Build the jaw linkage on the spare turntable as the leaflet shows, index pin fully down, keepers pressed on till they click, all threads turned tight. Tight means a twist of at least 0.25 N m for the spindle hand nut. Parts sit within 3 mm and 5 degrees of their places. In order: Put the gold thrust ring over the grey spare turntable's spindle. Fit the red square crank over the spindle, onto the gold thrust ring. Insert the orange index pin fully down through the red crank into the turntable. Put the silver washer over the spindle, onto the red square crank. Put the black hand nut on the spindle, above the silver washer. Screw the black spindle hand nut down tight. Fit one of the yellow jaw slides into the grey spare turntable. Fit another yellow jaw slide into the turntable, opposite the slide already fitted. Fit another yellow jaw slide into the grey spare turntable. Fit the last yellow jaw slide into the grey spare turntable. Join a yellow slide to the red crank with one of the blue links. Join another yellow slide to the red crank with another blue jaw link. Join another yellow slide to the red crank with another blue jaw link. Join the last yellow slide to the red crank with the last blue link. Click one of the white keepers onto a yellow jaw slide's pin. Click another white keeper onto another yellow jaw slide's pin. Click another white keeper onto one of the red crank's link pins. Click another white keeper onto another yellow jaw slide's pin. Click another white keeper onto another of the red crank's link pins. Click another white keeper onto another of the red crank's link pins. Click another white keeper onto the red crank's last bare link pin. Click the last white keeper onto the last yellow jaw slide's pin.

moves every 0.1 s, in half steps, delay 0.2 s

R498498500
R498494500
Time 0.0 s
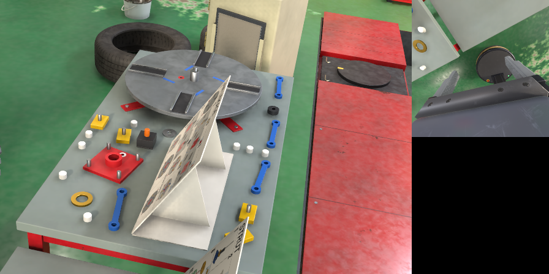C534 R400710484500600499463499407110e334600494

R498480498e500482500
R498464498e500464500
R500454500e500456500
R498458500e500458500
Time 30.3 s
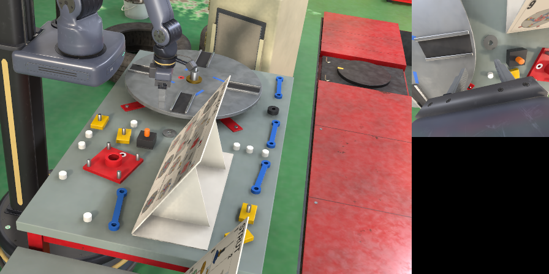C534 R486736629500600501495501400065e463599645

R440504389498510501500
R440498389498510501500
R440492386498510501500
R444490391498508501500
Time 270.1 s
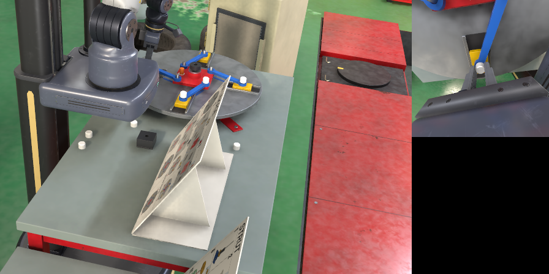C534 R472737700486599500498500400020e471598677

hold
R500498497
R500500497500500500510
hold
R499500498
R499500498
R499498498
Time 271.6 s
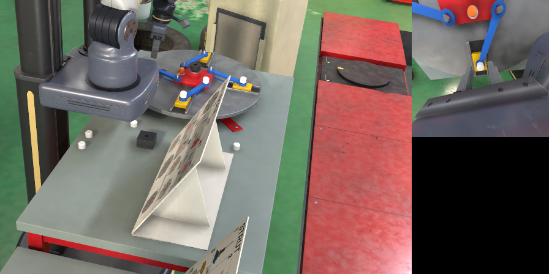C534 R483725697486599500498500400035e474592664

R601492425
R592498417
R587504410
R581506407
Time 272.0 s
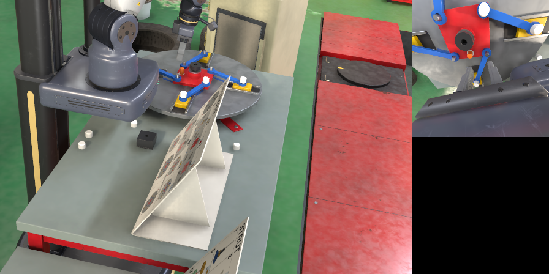C534 R505722683486599500498500400035e483591654

R576508401
R572512399
R570516396
R566518394
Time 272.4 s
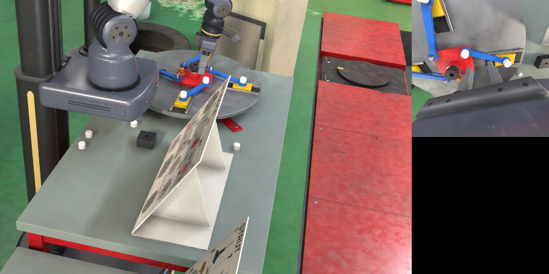C534 R522723663486599501497500400035e493593645

R562522392
R557526393
R555532390
R550536394
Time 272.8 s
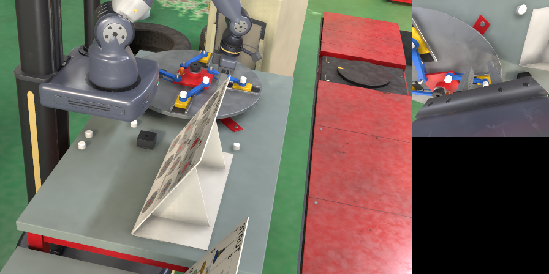C534 R536728641486599501497500400035e504598634

R542538400
R536538411
R527534432
R517528452
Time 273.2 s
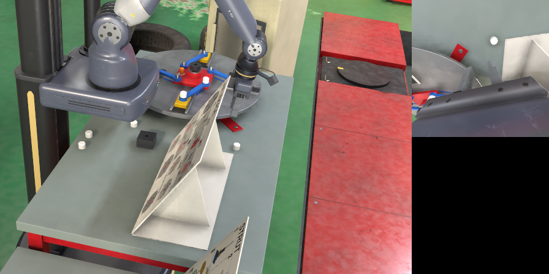C534 R546735619486599501497500400035e513605622

R512518474
R508512488
hold
R499502498
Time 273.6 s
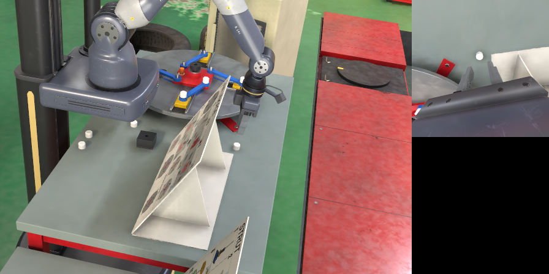C534 R550740610486599500498500400035e517610617

hold
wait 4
R496498501
hold
hold
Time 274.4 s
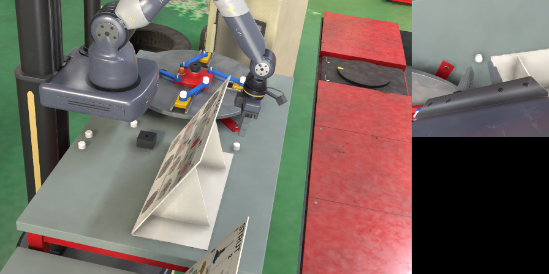C534 R551741610486599500498500400035e517610617

R500500500
hold
hold
hold
hold
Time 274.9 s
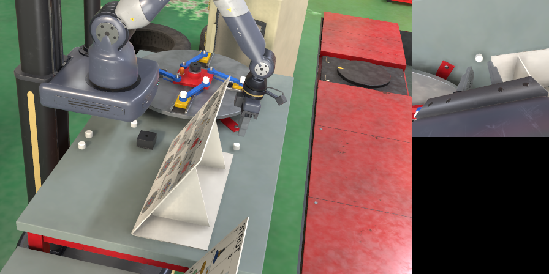C534 R551741610486599500498500400035e517610617

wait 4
R497510500
R496524501
R495540504502500499500
R495550504
R494550502
R493540501
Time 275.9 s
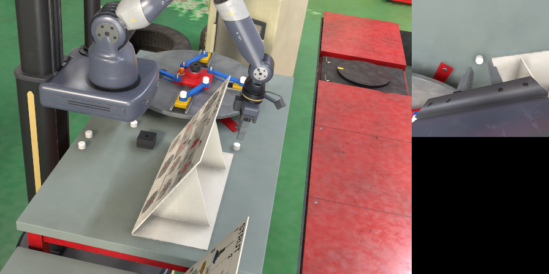C534 R550747611486599501498500400035e522615617

R494526499
R496514498
R497506500
hold
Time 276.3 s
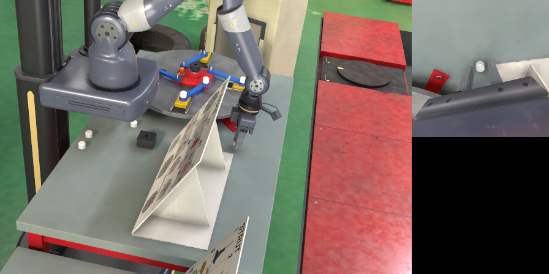C534 R549755611486599501498500400035e525620616

hold
R499498498500500500465
hold
hold
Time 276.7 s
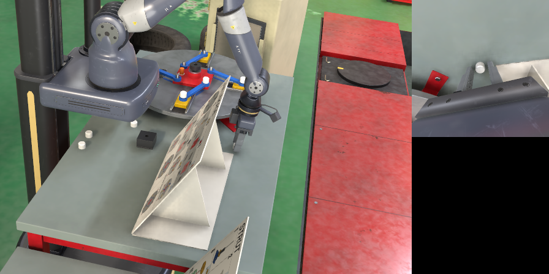C534 R549756611486599501498500400030e526620616

hold
R498496501
R500486500
R503472500
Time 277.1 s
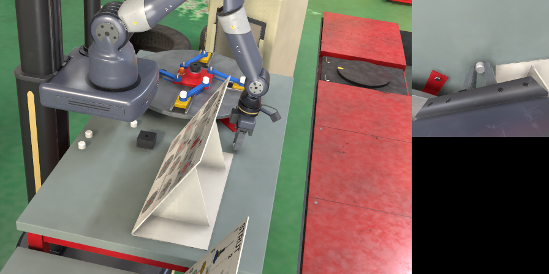C534 R549755611486599501498500400020e525620616

R504458499
R504452499
R502462499
R502476499
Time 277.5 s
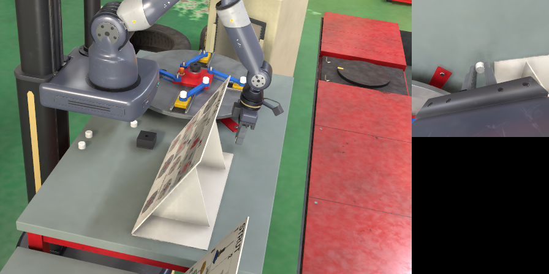C534 R550748611486599501498500400020e521614617

R500488500
hold
hold
hold
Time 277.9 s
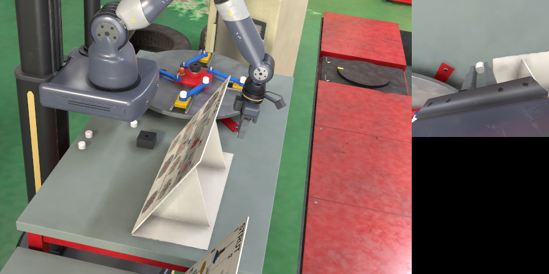C534 R551744611486599501498500400020e519612617

R496492511
R493482526500498500500
R486468553500492500500
R480458579500486500500
R473456600500480500500
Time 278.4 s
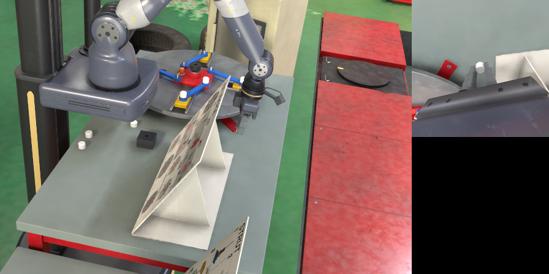C534 R549741617486599500500500400020e517609621

R470460608501476502500
R469466616503470500500
R469474619503468500500
R469484619501468502500
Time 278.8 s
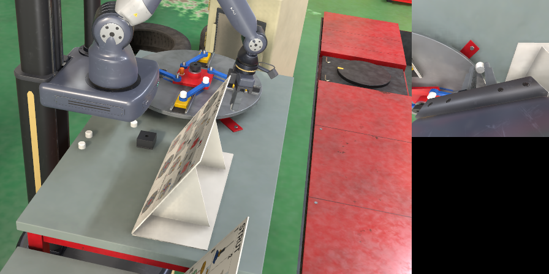C534 R544732640487599497518500402020e509602636

R467490618501466502500
R469492619503466500500
R467492620503468500500
R469490619501470502500
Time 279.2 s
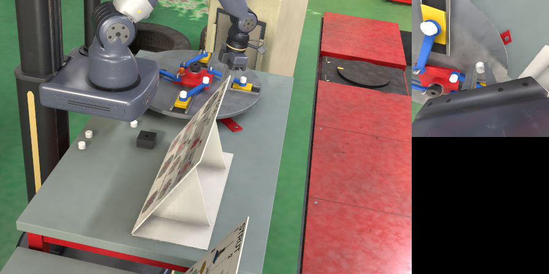C534 R537730666487599494542500409020e503601651

R469488619500472500500
R472490611502478499500
R475494596503484500500
R483506568501492502500
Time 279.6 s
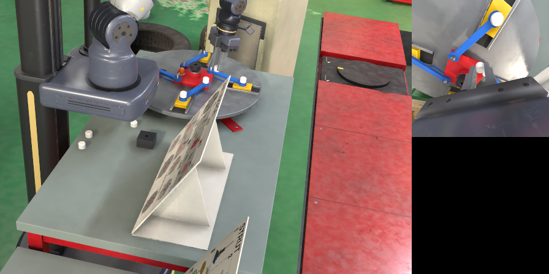C534 R531728691489599491559499419020e498602665

R487516544501496502500
R494520521
R498516504
R500508500
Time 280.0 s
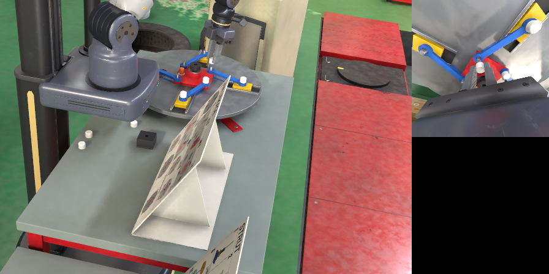C534 R528730702489599491563500422020e497606671

R499502498
hold
hold
hold
hold
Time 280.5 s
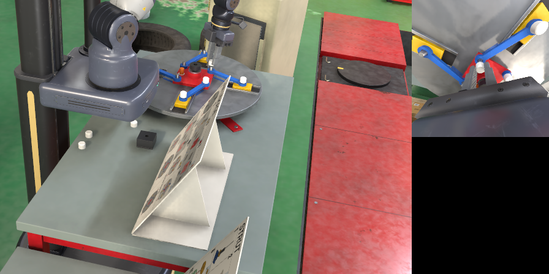C534 R528732702489599492563501422020e498607672

R500498497
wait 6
R499502498
R500506500500500497500
R500506500
R499506498
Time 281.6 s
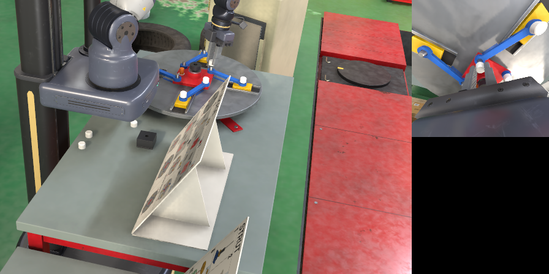C534 R528732702489599492563501422020e498607672

R500508497
R500508497
R499506498
R499508498
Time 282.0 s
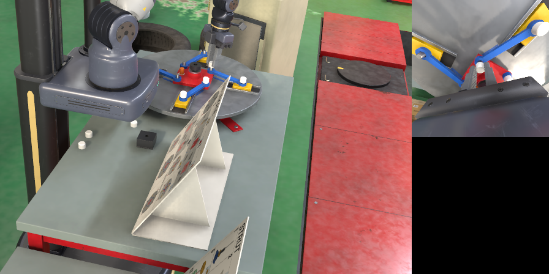C534 R529734702490599492563500422020e499608673

R499512498
R500512497
R500510497
R500510497
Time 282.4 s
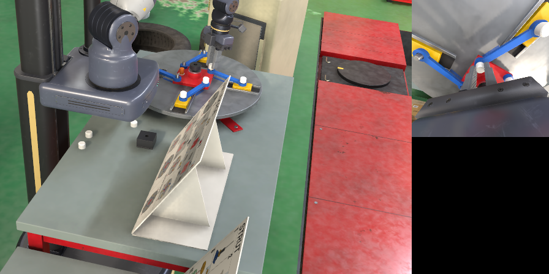C534 R528736702490599492563500422020e500609673

R500512497
R500516497
R500516497
R500498497
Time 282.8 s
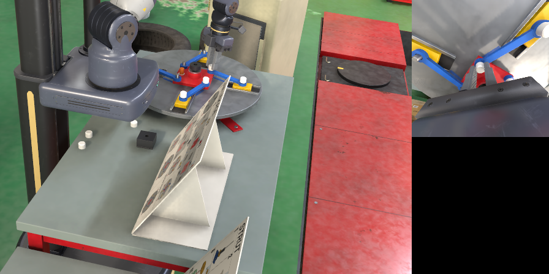C534 R528736702489599492563500422020e500610674

R500498497
hold
hold
hold
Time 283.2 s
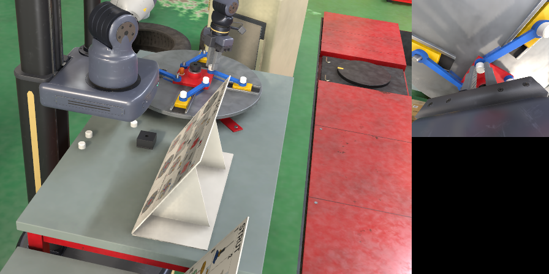C534 R528737702490599492563500422020e500609674

hold
R500496497
R500494497
hold
hold
R499498498
hold
hold
hold
R499498498500500500510
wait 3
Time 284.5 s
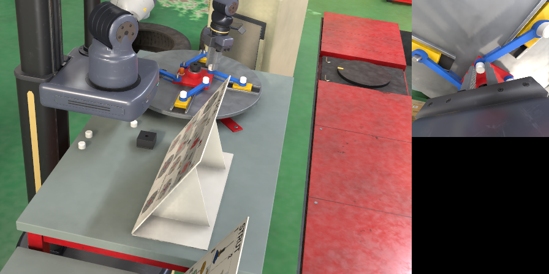C534 R528736702490599492563500422030e500609674

R500494497
R500480497
R500468490
R499464470
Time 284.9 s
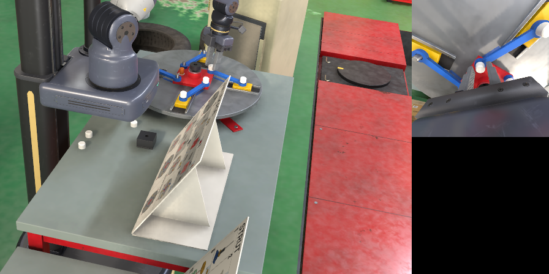C534 R529735702490599492563500422030e499608673

R499466442
R497470409
R495476387
R495480374
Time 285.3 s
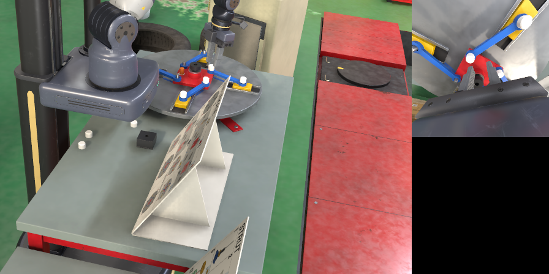C534 R528728690490599492563500422030e496601664

R495486372
R496492369
R496496366
R496498369
